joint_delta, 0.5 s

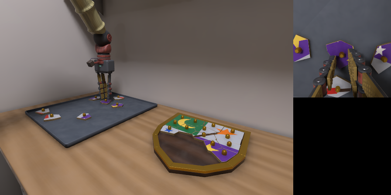R joints -2 47 28 61 0 44 9, 742 27 46, -1 0 -100, 12 99 0, 24. Torso joints 339. Base. Camera 127 -460 265, 88 37 -29, 39 -92 1

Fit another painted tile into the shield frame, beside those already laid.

R501506504499503488497476 B500500500
